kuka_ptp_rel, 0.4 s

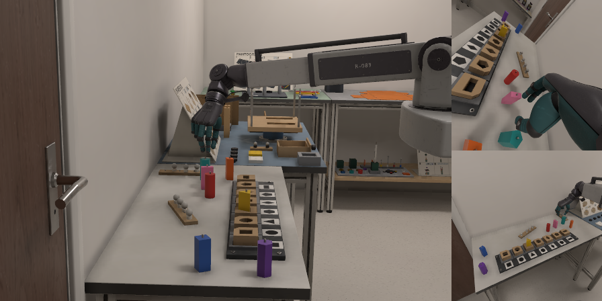R joints 26 82 185 37 -85 -100, 673 -186 122, 3 -1 -100, 37 93 0, 40, tips 15 20 121, 24 75 123, 6 75 123, -9 32 78, -18 32 70. Torso joints 693. Base. Camera 569 1588 504, 3 -98 -22, -100 -3 2

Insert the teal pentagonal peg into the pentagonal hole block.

PTP_REL {A1 2.73, A2 -0.16, A3 26.3, A4 0.10, A5 0.45, A6 3.14}
GRIP(40.0)
